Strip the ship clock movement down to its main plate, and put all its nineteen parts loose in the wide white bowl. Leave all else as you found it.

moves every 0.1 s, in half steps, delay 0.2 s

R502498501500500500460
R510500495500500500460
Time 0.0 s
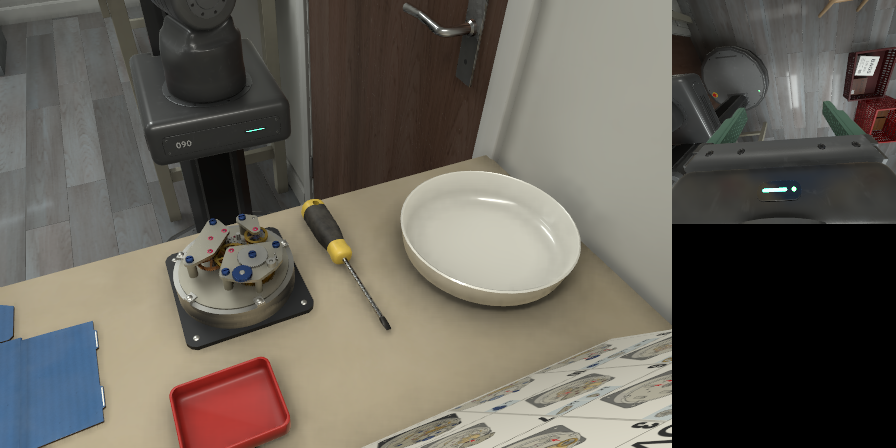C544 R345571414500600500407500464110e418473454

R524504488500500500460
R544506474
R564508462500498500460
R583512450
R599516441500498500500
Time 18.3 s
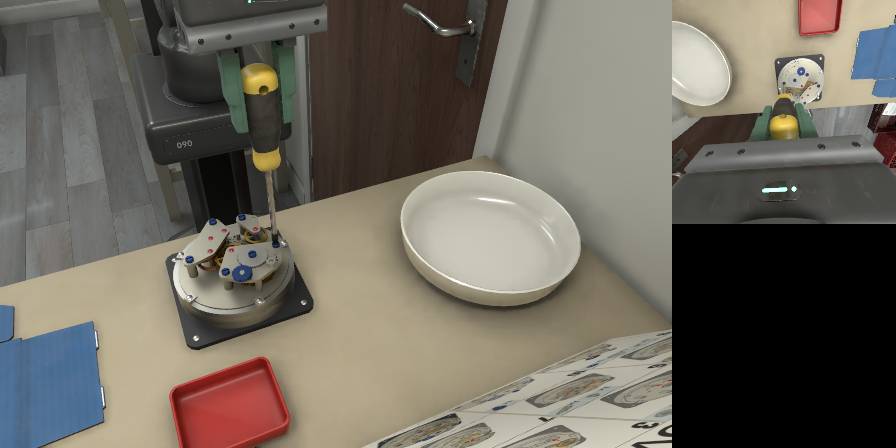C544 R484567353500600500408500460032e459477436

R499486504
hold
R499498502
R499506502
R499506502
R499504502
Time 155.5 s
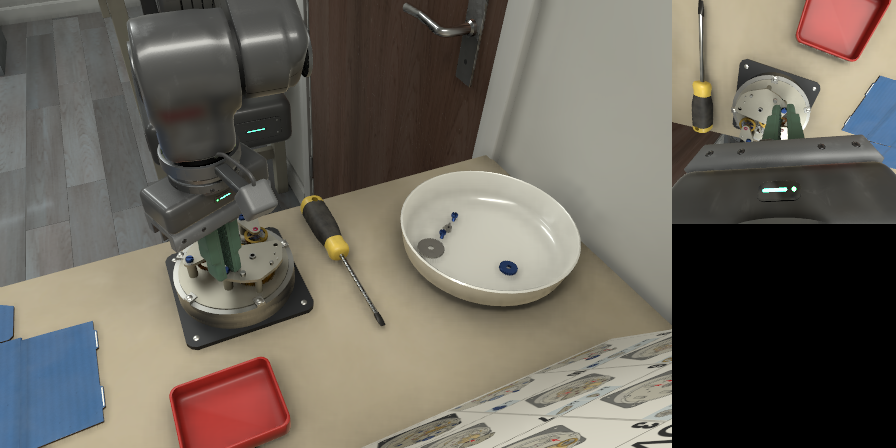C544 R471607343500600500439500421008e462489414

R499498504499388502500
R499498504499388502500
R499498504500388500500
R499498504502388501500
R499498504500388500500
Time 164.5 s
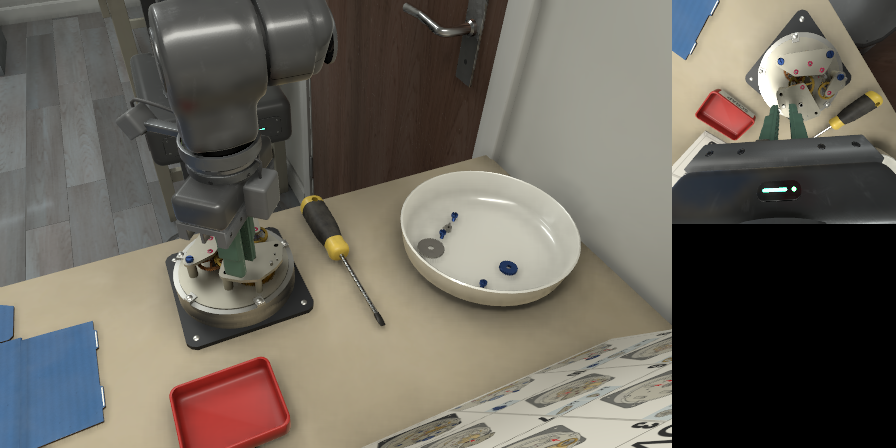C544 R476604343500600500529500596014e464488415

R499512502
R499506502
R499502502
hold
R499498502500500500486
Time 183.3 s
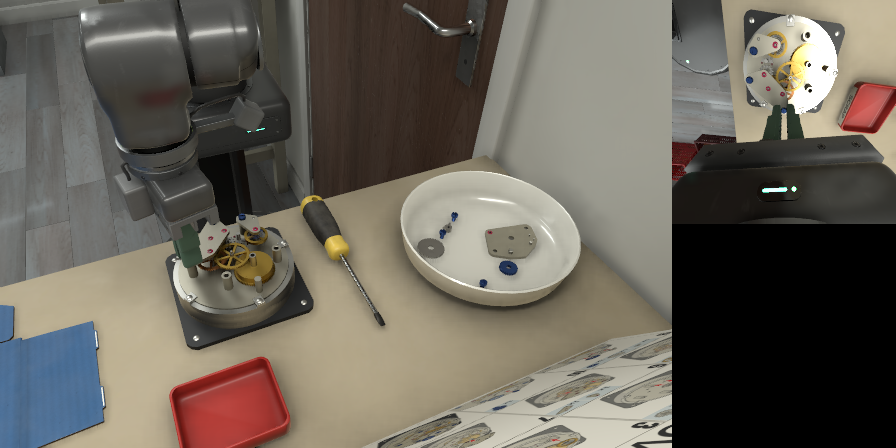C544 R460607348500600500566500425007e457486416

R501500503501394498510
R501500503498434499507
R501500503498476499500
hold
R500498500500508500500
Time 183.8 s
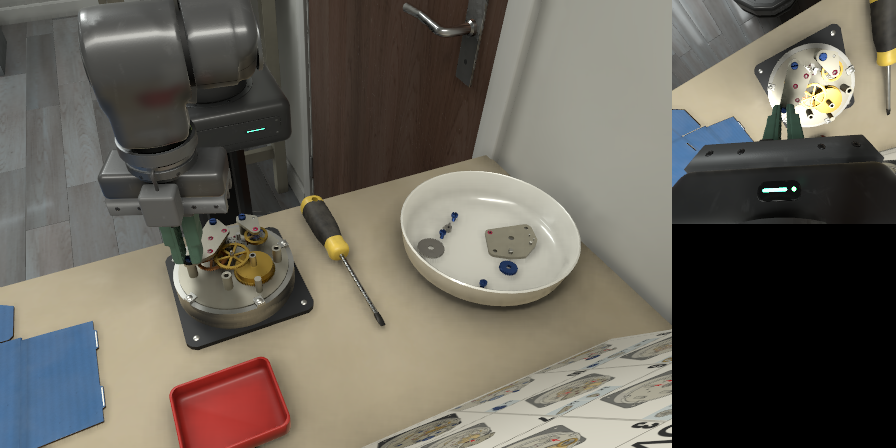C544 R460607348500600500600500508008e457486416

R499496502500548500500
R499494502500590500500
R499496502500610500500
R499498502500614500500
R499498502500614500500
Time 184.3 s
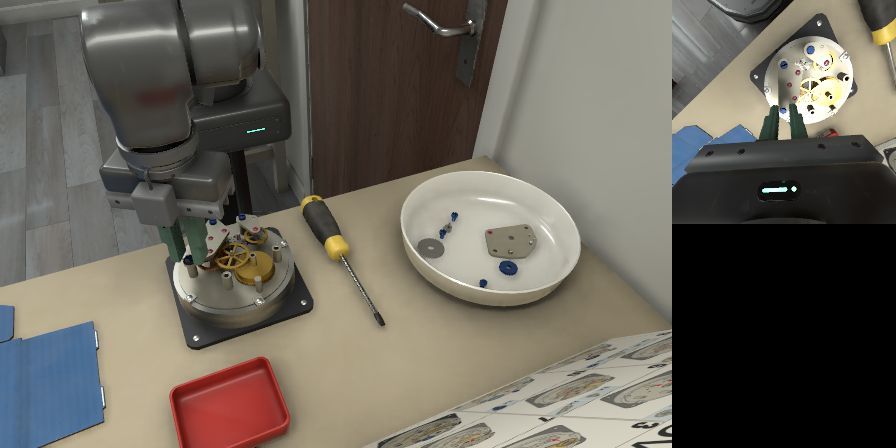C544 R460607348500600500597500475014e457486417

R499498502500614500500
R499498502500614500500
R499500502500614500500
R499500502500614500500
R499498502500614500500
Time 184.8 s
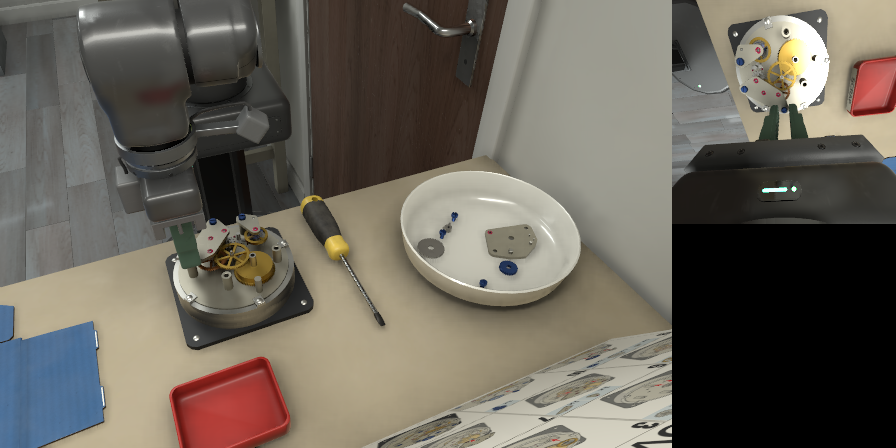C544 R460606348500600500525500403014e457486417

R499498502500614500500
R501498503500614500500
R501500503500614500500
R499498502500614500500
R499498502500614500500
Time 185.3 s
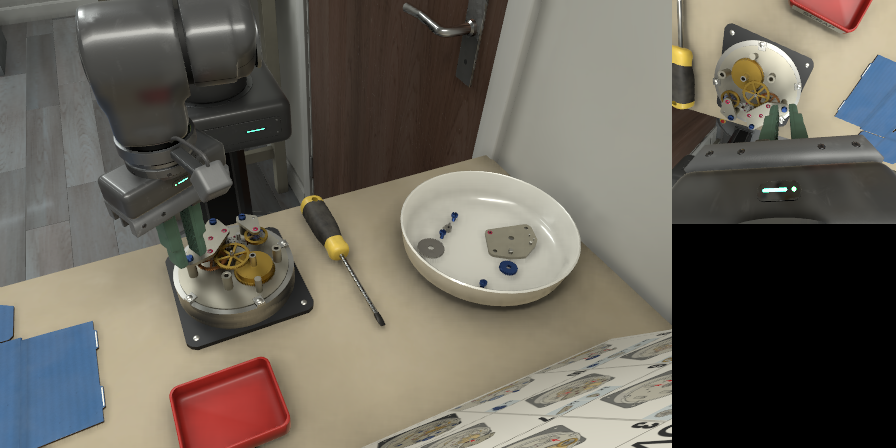C544 R460606348500600500427500431014e457486417

R499498502500614500500
R499500502500614500500
R499500502500614500500
R499498502500612500500
R501498503500612500500
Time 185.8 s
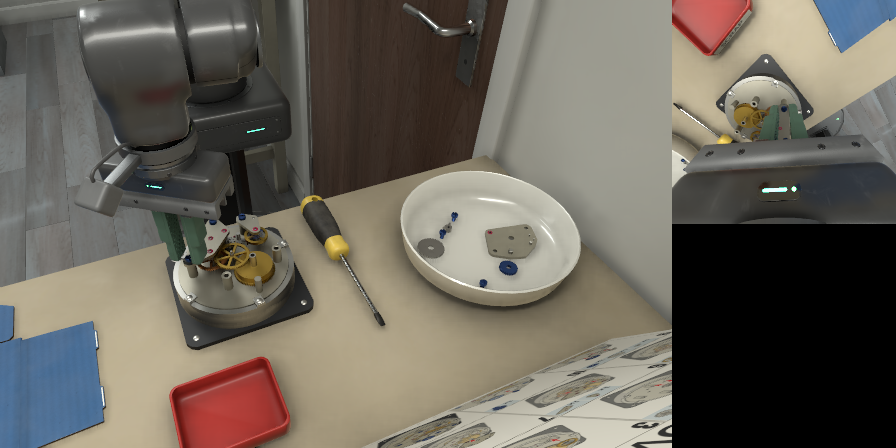C544 R460606348500600500405500530014e457486417

R501498503500614500500
R500498500500614500500
R500498500500614500500
R499500502500614500500
R499502504500614500500
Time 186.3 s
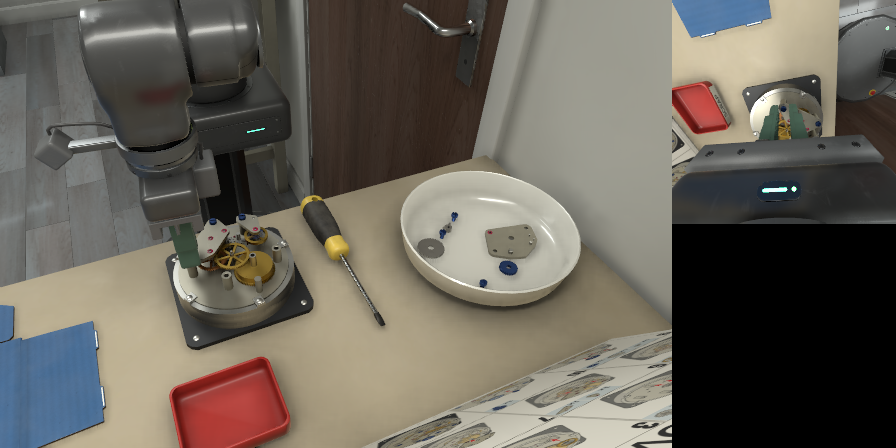C544 R460606348500600500480500598014e457486416

R499504502500606500486
R499502502497566501500
R499500502497524501500
R501498503500504500500
hold
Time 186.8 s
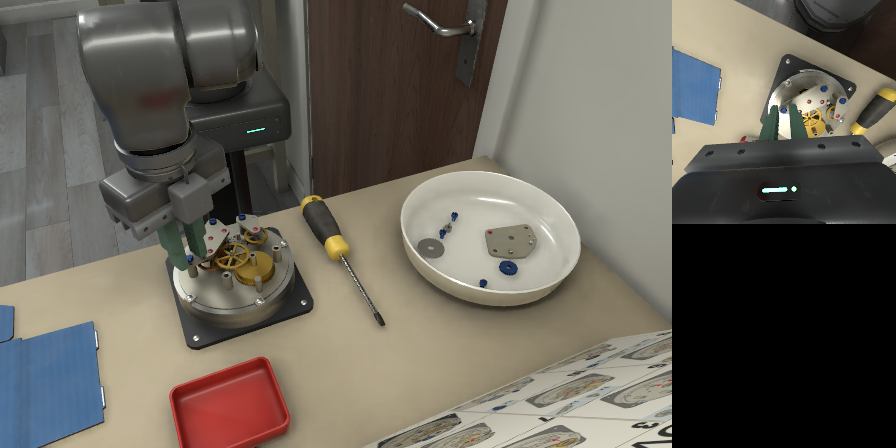C544 R460607348500600500566500575012e457486416

hold
R501498503500452500500
R501498503500404500500
R501498503500388500500
R501498503501386498500
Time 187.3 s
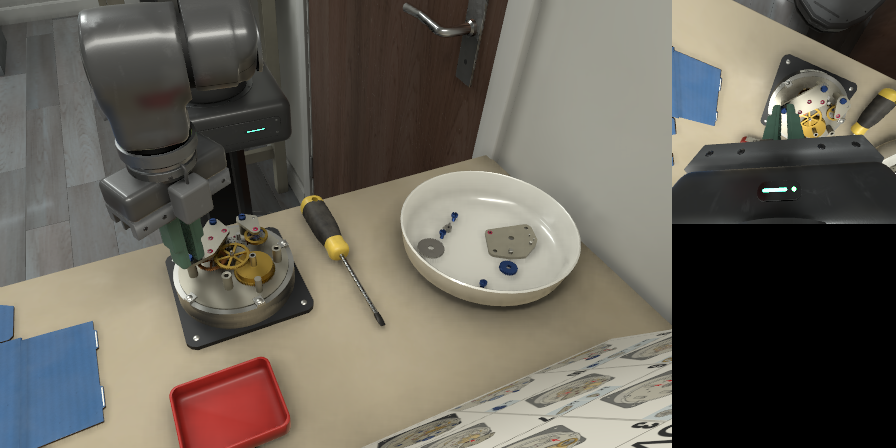C544 R460607348500600500557500582008e457486416

R501498503501386498500
R501498503500386500500
R501498503500386500500
R501498503500386500500
R501498503500386500500
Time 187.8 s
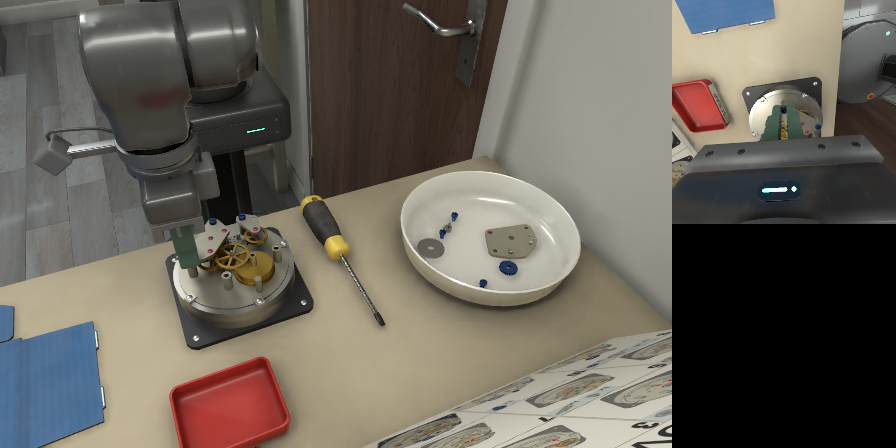C544 R460607348500600500456500590008e457486416

R501498503500386500500
R501498503500386500500
R501498503500386500500
R501498503500386500500
R501498503500386500500
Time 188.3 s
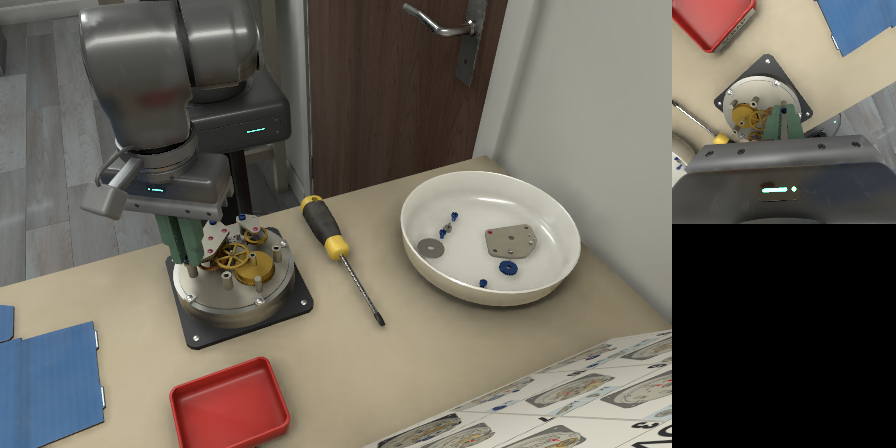C544 R460607348500600500400500505008e457486416

R501498503502386501500
R501498503502386501500
R501498503500386500500
R501498503499386497500
R501498503500386500500
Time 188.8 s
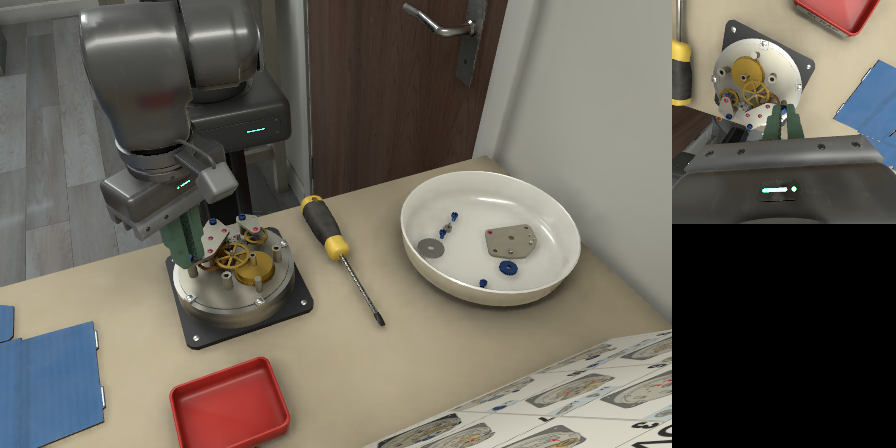C544 R460607348500600500448500415008e457486416

R501498503500386500500
R501498503500386500500
R501498503500386500500
R501498503500386500500
R501498503501386498500
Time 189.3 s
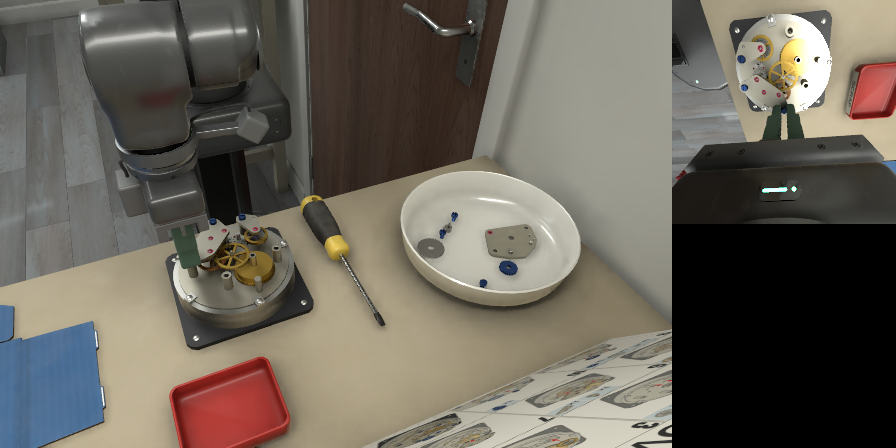C544 R460607348500600500549500413008e457486416

R501498503501386498500
R499498502500394500500
R499494502498434499500
R501490503
R501492503500496500500
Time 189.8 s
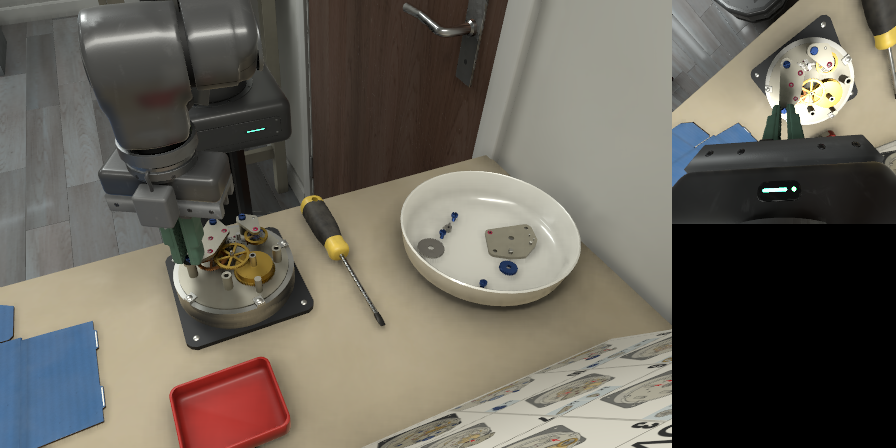C544 R460607348500600500600500499008e457486416

hold
hold
hold
hold
hold
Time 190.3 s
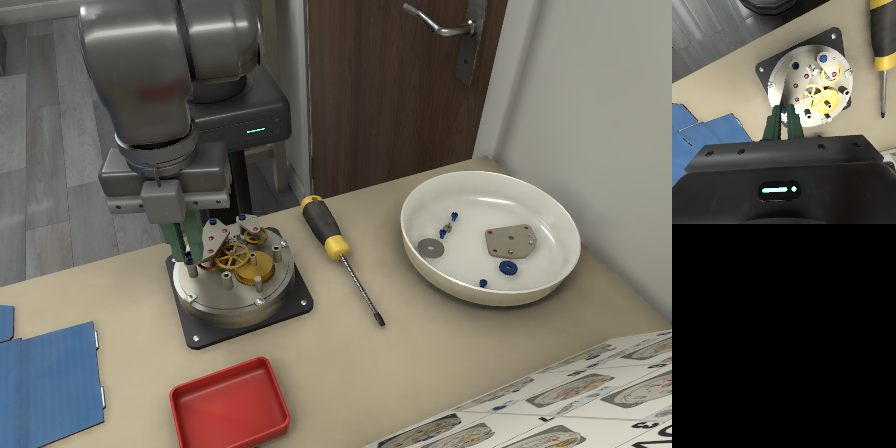C544 R460606348500600500600500510008e457486417

R499488502
R503478503500504500500
R519470507500518500500
R540468509500536500500
R567474515500564500500
R590486521500586500500
R604494524500598500500
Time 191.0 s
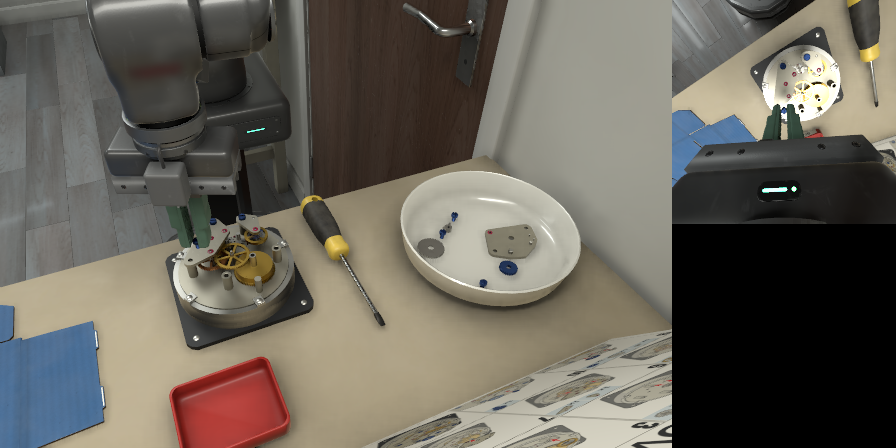C544 R465600349500600500600500496008e458484421

R610496525500604500500
R612498525501604498500
R612500525499604497500
R612498525498604499500
R612498527500604500500
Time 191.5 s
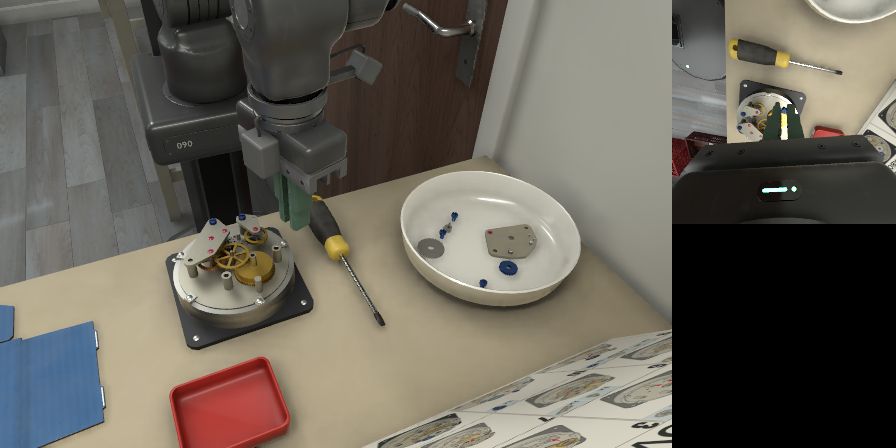C544 R492598354499600500559501419008e469484425

R612500525501604498500
R613500523501604498500
R610500525501604498500
R609502524501604498500
R598524522501596498500
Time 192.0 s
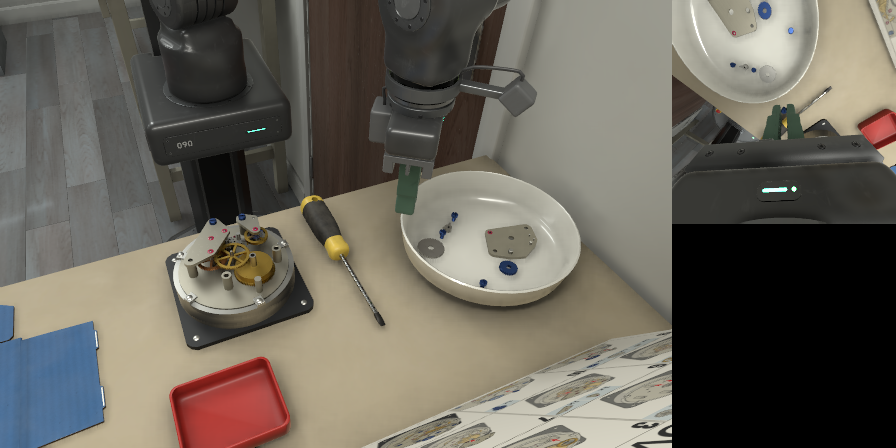C544 R523599361499600500467500406008e483489427

R582548520500582500500
R549564512498554499500
R515566506499528497500
R497552501
R496536500
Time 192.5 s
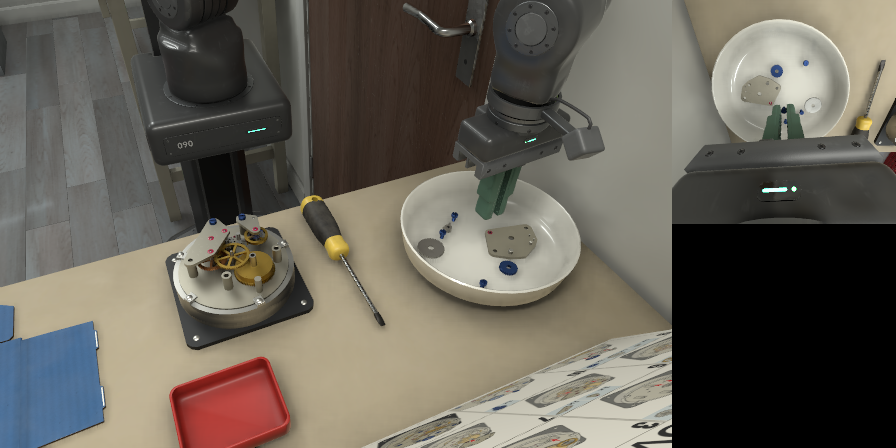C544 R547608366499600500410499456008e498498426

R497524501500500500500
R497516501
R497508501
hold
hold
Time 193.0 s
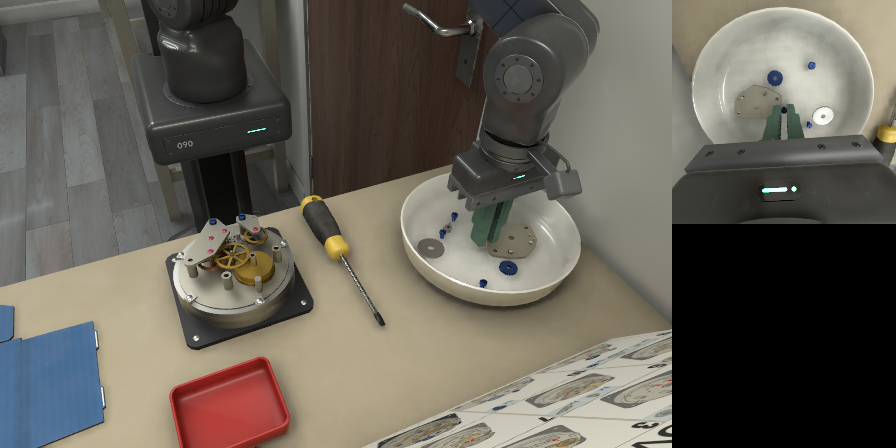C544 R547618366500600500408500461008e502502423

hold
hold
hold
R496496500
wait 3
R497498501500500500510
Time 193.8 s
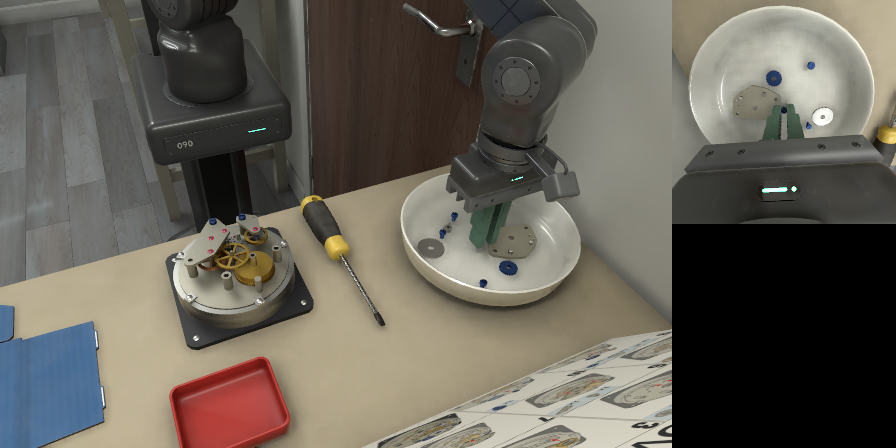C544 R547618366500600500408500460008e501502423

R497498501500500500506
hold
hold
hold
hold
hold
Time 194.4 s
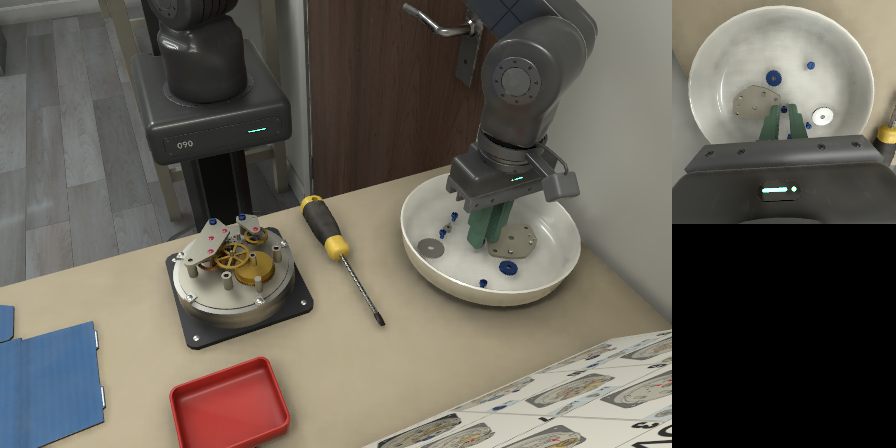C544 R547618366500600500408500460014e502502423

hold
R497486501
R497468501
R496446500500502500500
R489432500500508500500
R464434499500528500500
R437444498500552500500
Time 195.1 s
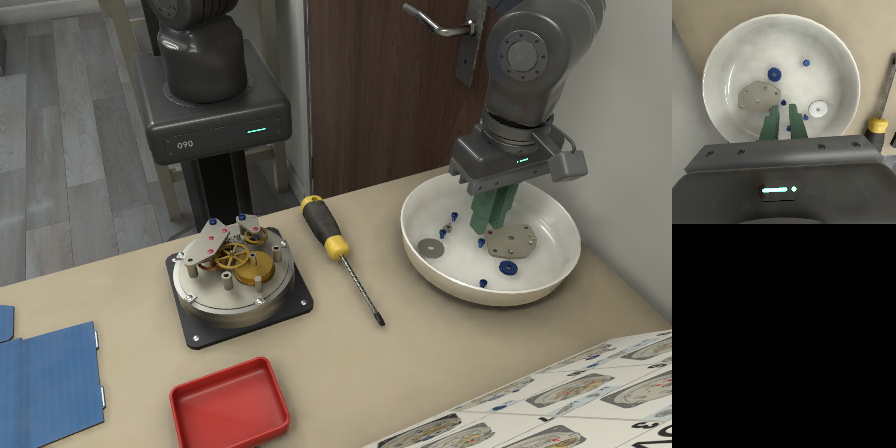C544 R546610366500600500408500462014e499499425

R415466498500578500500
R406488499500596500500
R404498498500604500500
R403498497500606500500
R403498497500606500500
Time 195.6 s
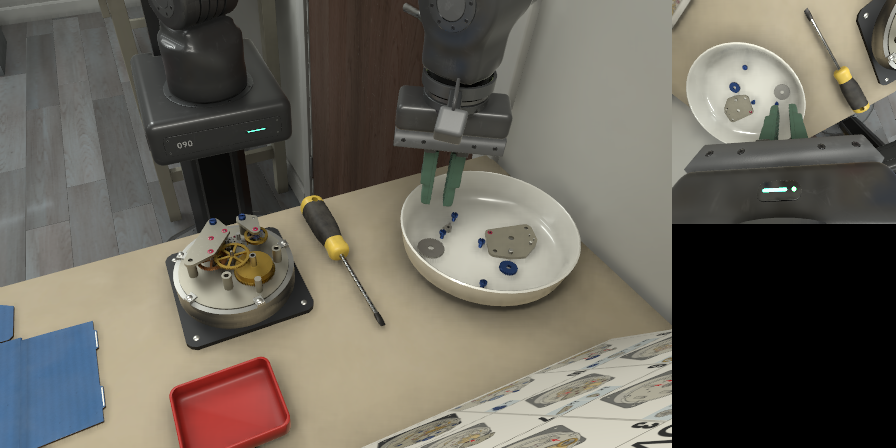C544 R527601365500600500403500526014e487489429

R403498497499606502500
R404498498499604502500
R404498498500604500500
R404500498500606500500
R403500497500606500500
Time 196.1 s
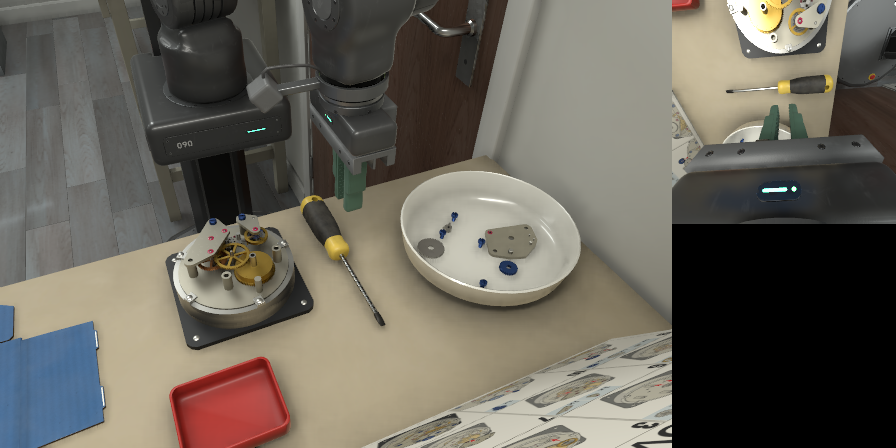C544 R501600364500600500468500595014e474483430

R403498497499604502500
R404498498499604502500
R410502500500596500500
R417506499500582500500
R439512498499556502500
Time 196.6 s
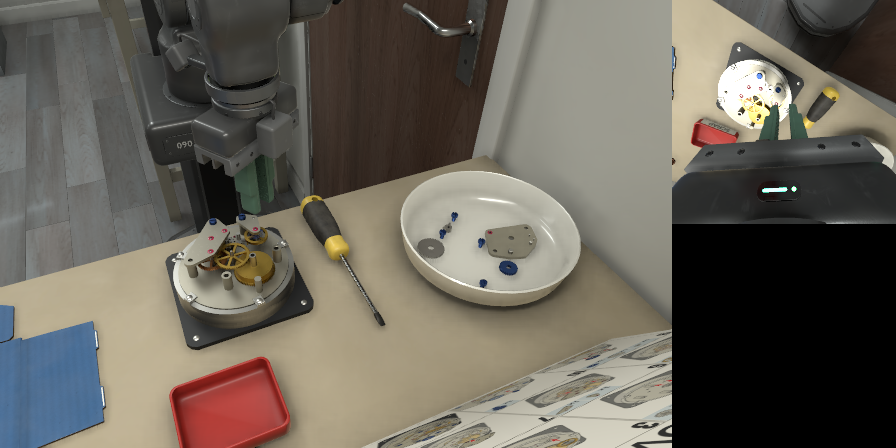C544 R476601363500600500561500579014e462480430

R461516500501530503500
R482512502
R495504502500502500500
hold
hold
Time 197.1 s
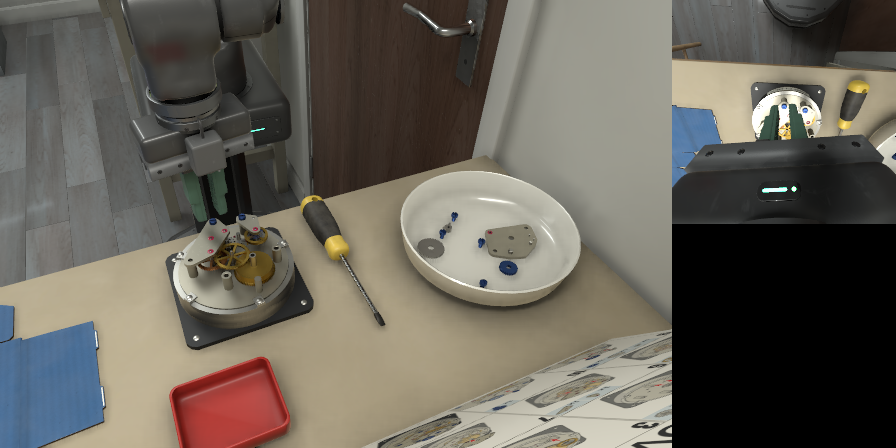C544 R464604363500600501585500552014e457480428

hold
hold
R501498503
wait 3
R500508500
R500514500
R499516502
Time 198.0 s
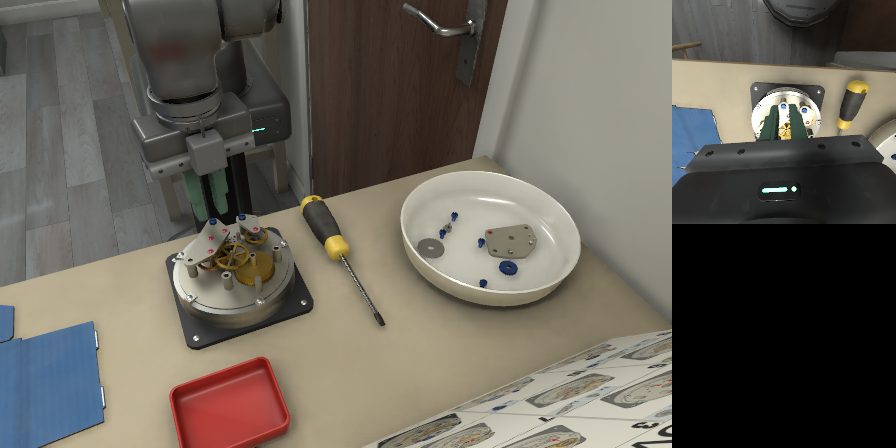C544 R464604363500600500585500552014e457480428

R499512502
R499508502
hold
hold
R501498503498500499486
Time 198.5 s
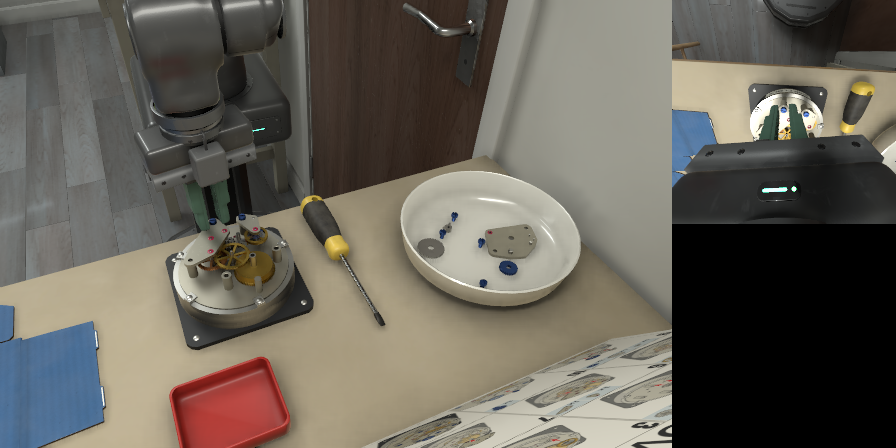C544 R464607363500600500585500552014e458481425

hold
R499498502
hold
R499498502
hold
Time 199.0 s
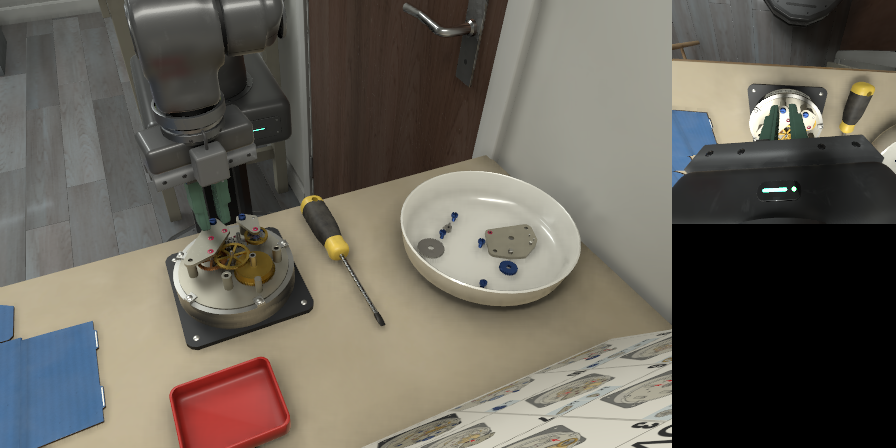C544 R464607363500600500585500552010e458481426

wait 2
R501498503500454500500
R501498503500406500500
R501498503500388500500
R501498503500388500500
R501498503500388500500
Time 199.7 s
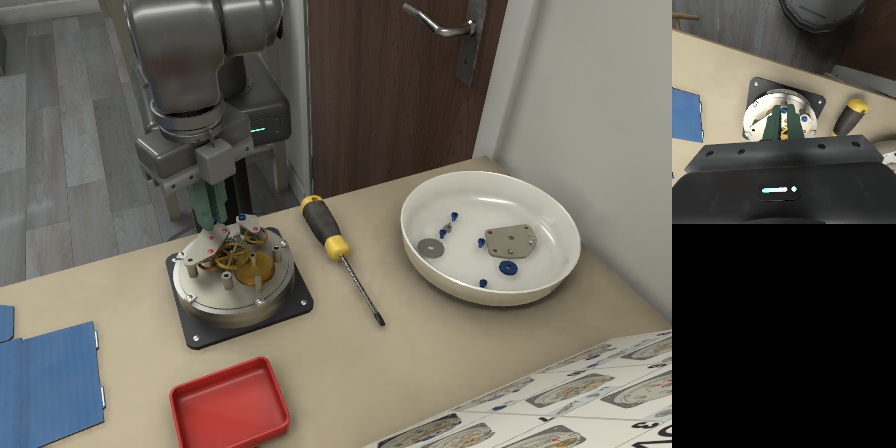C544 R464607363500600500563500577008e458481426

R501498503500386500500
R501498503500386500500
R501498503500388500500
R501498503500388500500
R501498503500388500500
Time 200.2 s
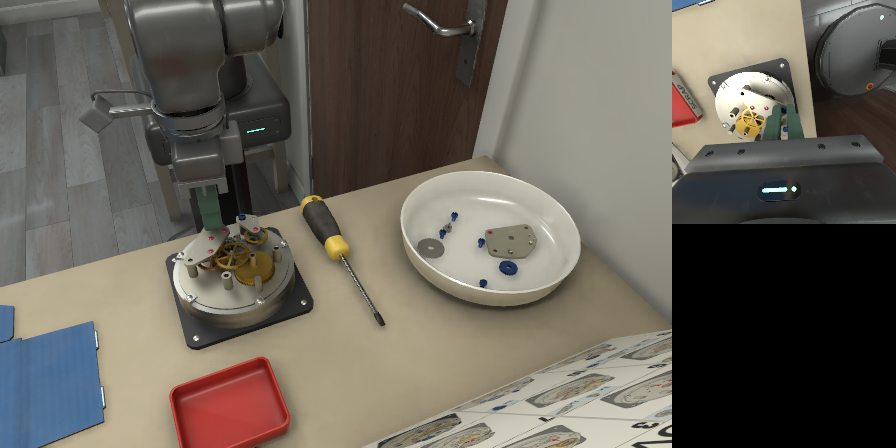C544 R464607363500600500464500593008e458481426

R501498503500388500500
R501498503500388500500
R501498503500388500500
R501498503502388501500
R501498503502386501500
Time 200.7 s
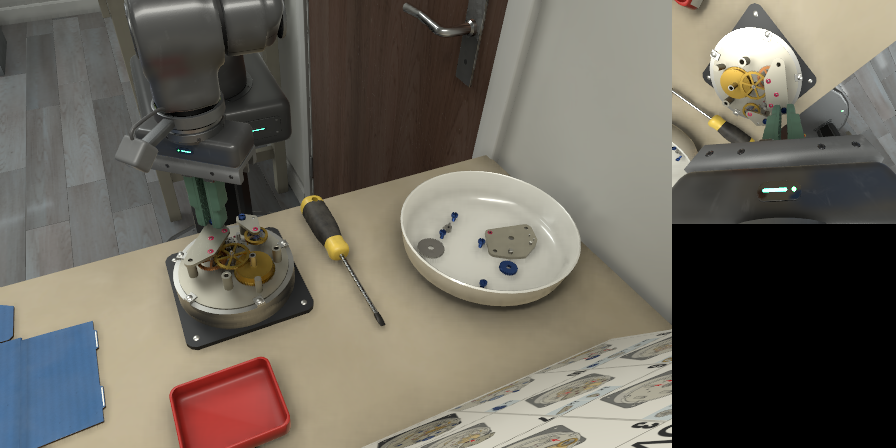C544 R464607363500600499401500515008e458481426

R501498503500386500500
R501498503500388500500
R501498503500388500500
R501498503501388498500
R501498503501388498500
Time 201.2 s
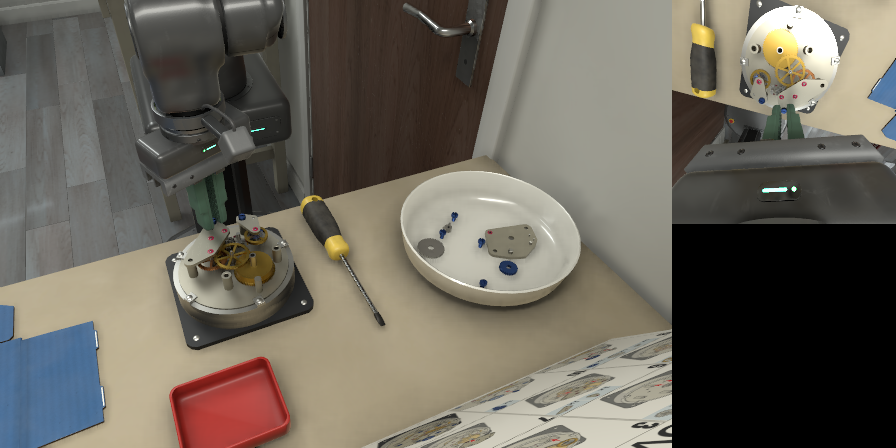C544 R464607363500600500438500421008e458481426

R501498503500388500500
R501498503500388500500
R501498503500386500500
R501498503500386500500
R501498503501388498500
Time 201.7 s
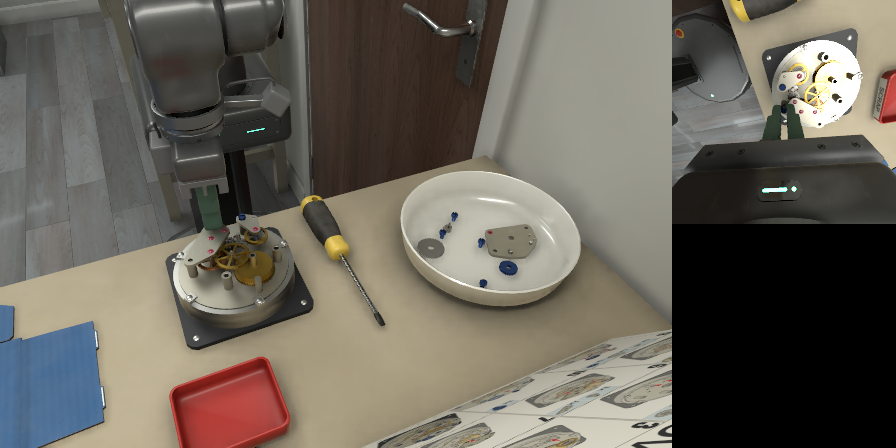C544 R464607363500600500537500407008e458481426

R501498503501388498500
R501498503500388500500
R501498503498396499510
R501498503499434497506
R501498503501476498500
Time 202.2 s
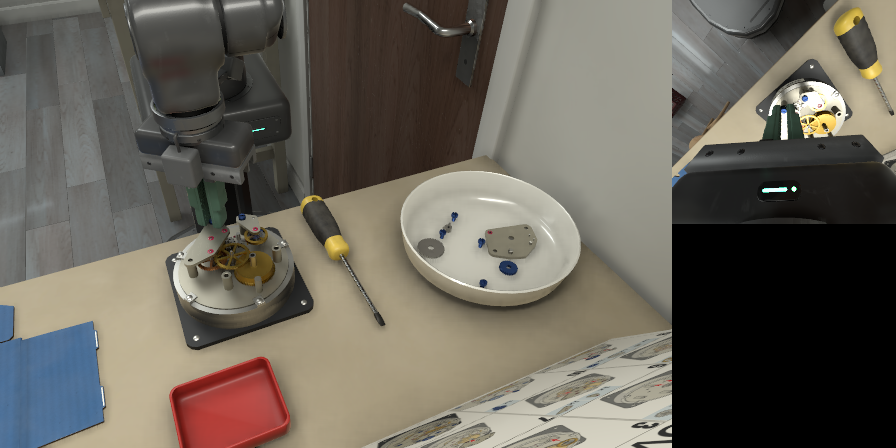C544 R464607363499600500599501487008e458481426

R501498503500496500500
hold
hold
R499498502500508500500
R499496502500548500500
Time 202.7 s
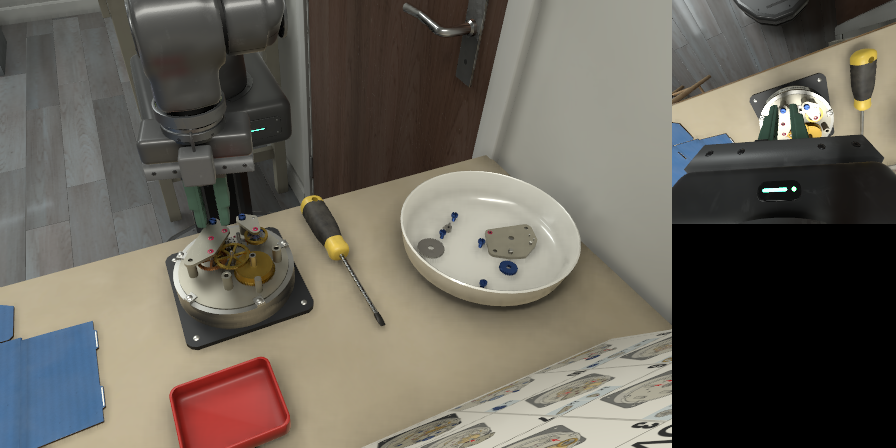C544 R464607363500600500599500517014e458481426

R499494502500590500500
R499496502500610500500
R499498502500612500500
R499500502500612500500
R499500502500614500500
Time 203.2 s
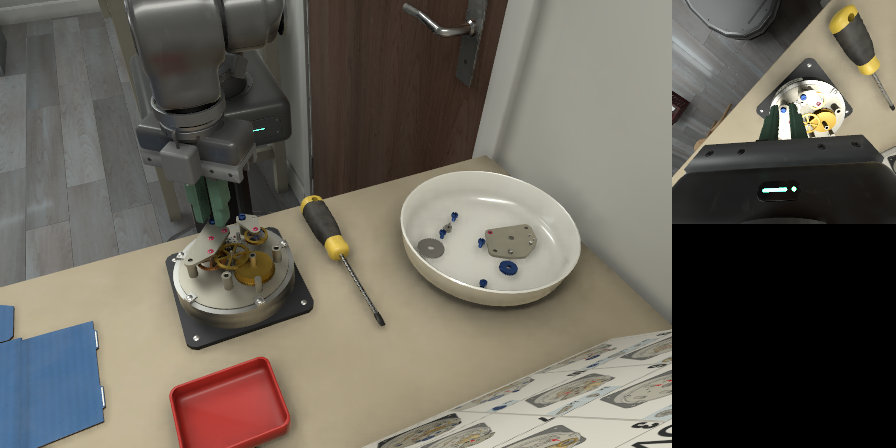C544 R464606363500600500593500462014e458481426

R499498502500614500500
R499498502500614500500
R499498502500614500500
R499500502500612500500
R499500502500612500500
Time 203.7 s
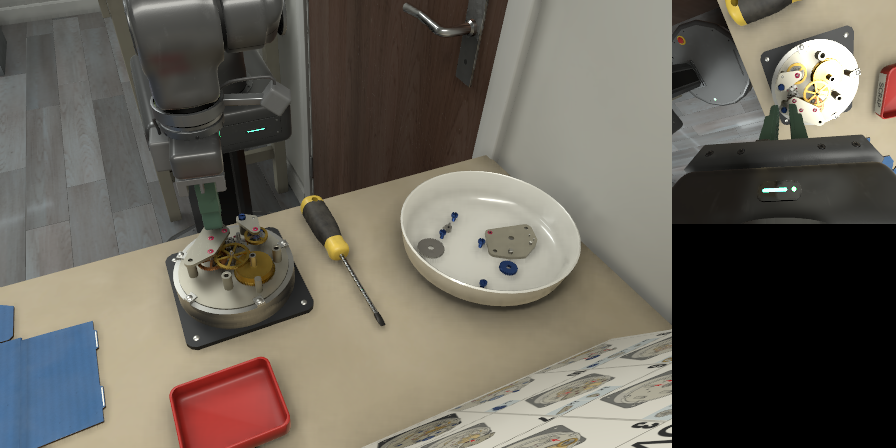C544 R464606363500600500512500401014e458481426

R499498502500614500500
R499498502500614500500
R499498502500612500500
R499500502500612500500
R499500502500614500500
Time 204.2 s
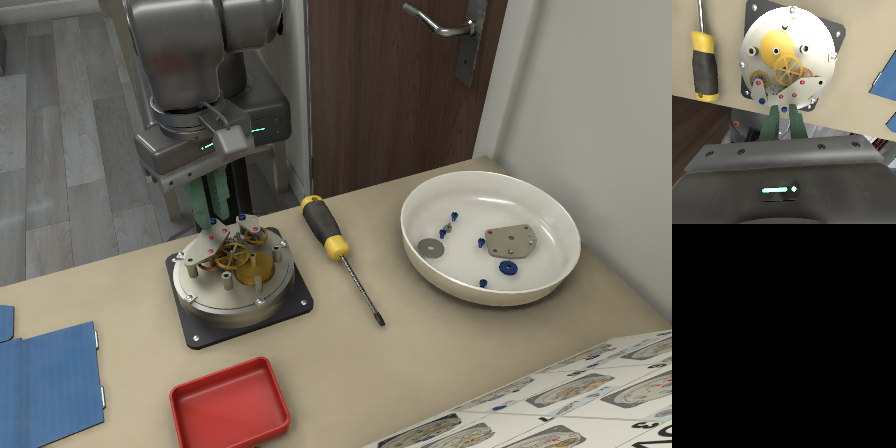C544 R464606363500600500419500441014e458481426

R501498503500614500500
R501498503500614500500
R499498502500612500500
R499500502500612500500
R499498502500614500500
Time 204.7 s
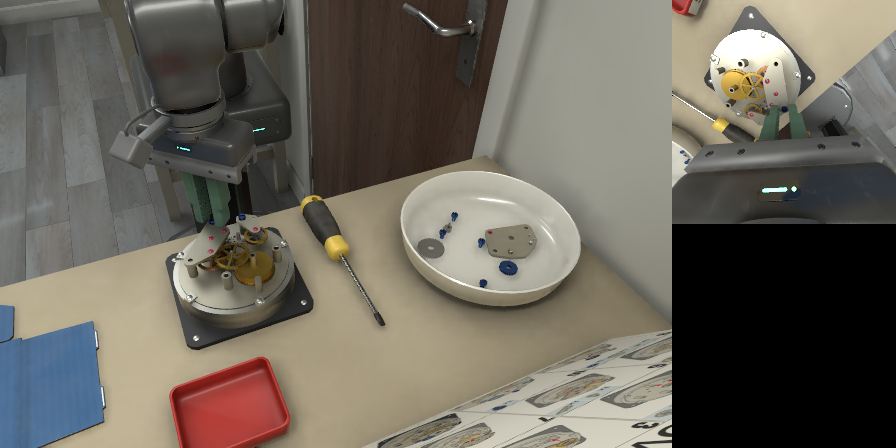C544 R464607363500600500409500542014e458481426

R499498502498614499500
R499498502498614499500
R499500502500612500500
R499502502500612500500
R499504502500606500486
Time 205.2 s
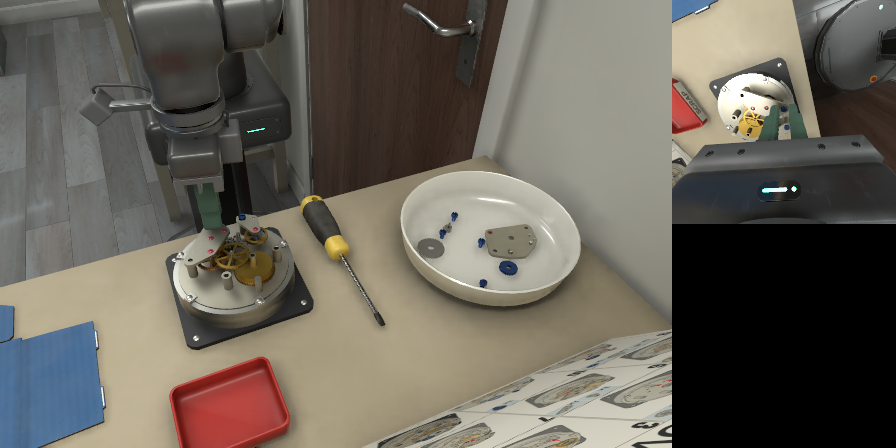C544 R464607363500600500492500600014e458481426

R499502502500566500500
R499500502500524500500
R499498502
hold
hold
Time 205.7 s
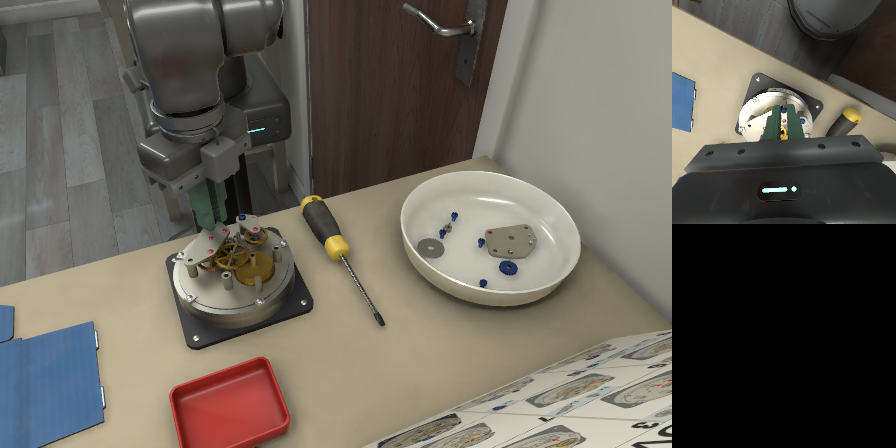C544 R464607363500600500560500580008e458481426

R501498503500452500500
R501498503500406500500
R501498503500388500500
R501498503500388500500
R499498502500388500500
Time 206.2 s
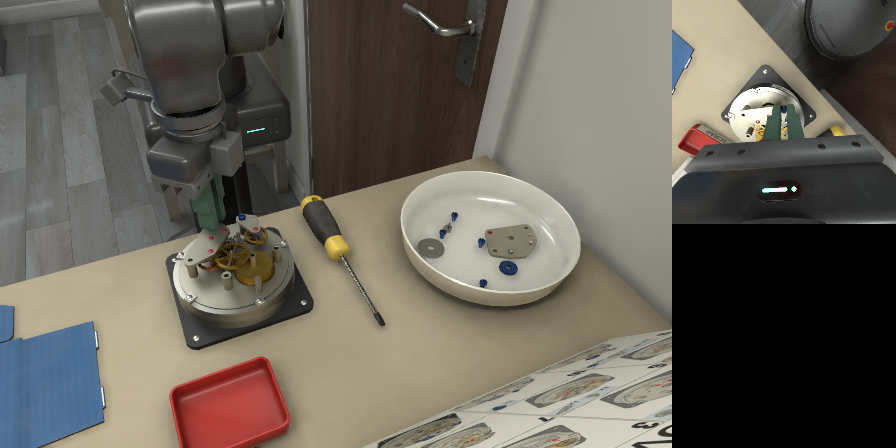C544 R464607363500600500519500598008e458481426

R499498502501386498500
R499498502501386498500
R501498503500386500500
R501498503500386500500
R501498503500388500500
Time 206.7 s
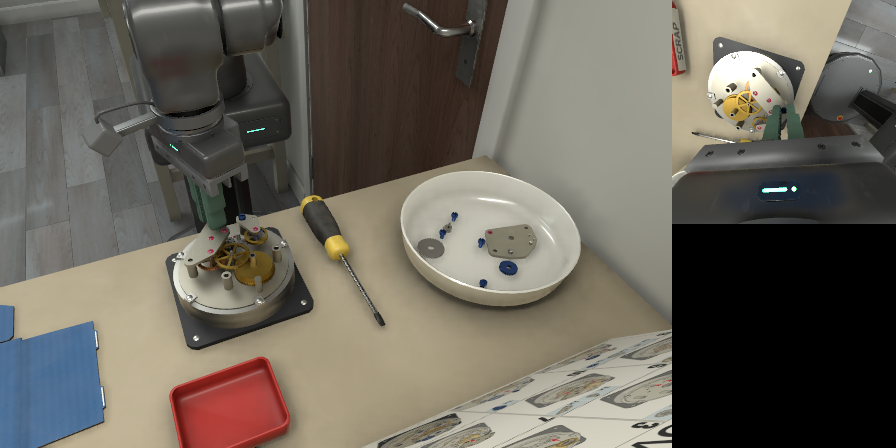C544 R464607363500600500424500564008e458481426

R501498503500388500500
R501498503500386500500
R501498503500386500500
R501498503500386500500
R501498503500388500500
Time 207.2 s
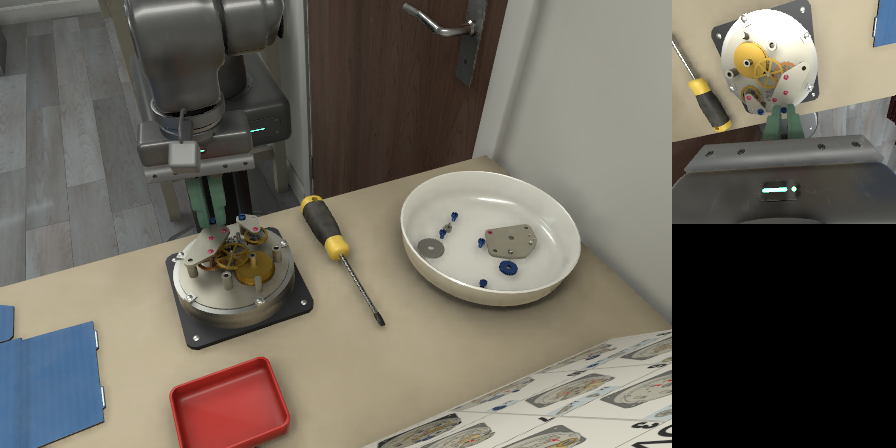C544 R464607363500600500406500465008e458481426

R501498503501388498500
R501498503501386498500
R501498503500386500500
R501498503500386500500
R501498503500386500500
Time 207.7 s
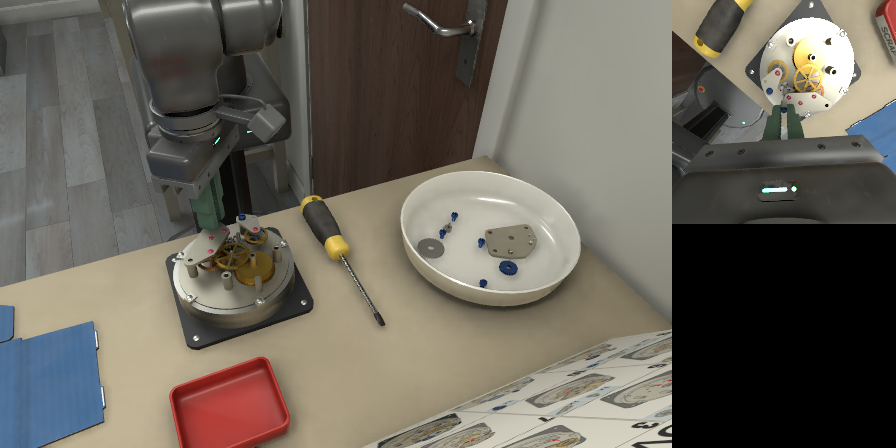C544 R464607363500600500485500401008e458481426

R501498503500388500500
R501498503501388498500
R501498503501386498500
R501498503498386499500
R501498503498386499500
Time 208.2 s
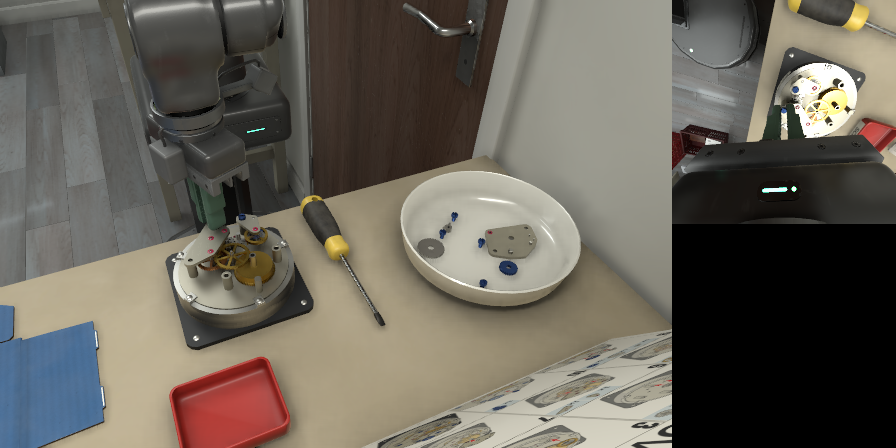C544 R464607363500600501579500438008e458481426

R501498503500394500510
R501498503500434500506
hold
hold
R501498503501500498500
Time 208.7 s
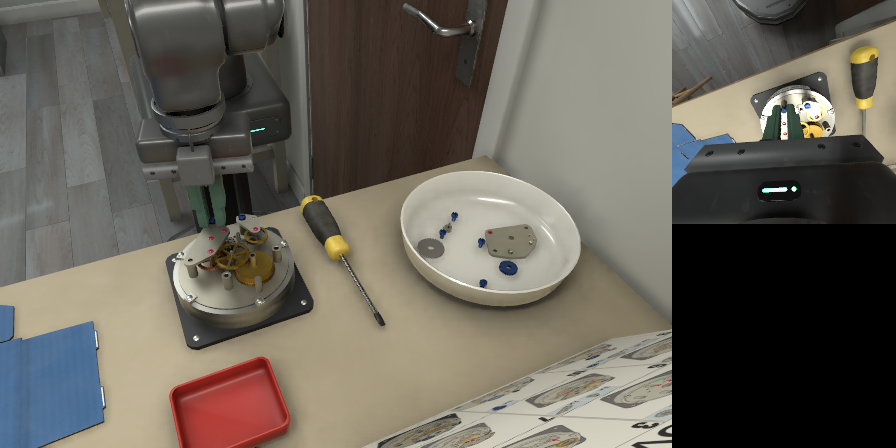C544 R464607363500600499599501516008e458481426

hold
R499498502500508500500
R499496502500548500500
R499494504500590500500
R499496502500608500500
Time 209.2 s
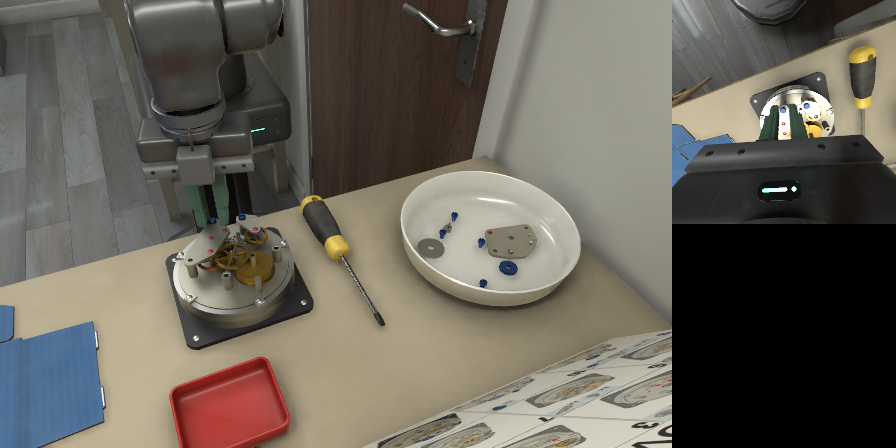C544 R464607363500600500599500510014e458481426

R499498502500612500500
R499500502500614500500
R499500502500614500500
R499498502500612500500
R499498502500612500500
